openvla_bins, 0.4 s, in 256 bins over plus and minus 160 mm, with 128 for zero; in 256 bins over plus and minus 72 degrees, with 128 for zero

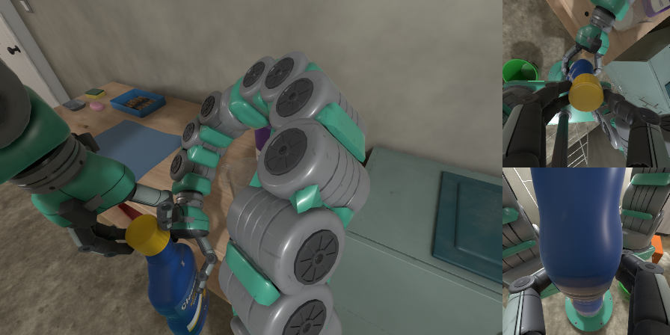R -132 221 469, 0 90 -44, -100 4 7, 52, tips 0 -35 145, 12 36 147, -12 34 147. L -151 89 348, 21 60 77, 92 -39 5, 41, tips 0 30 145, 12 -28 146, -12 -27 147. Camera 1483, -8 -74 -67

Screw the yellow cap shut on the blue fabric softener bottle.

128 128 128 128 128 128 77 128 128 128 128 128 128 128 128 128 130 130 133 110 123 135 52 128 128 128 128 128 128 128 128 128
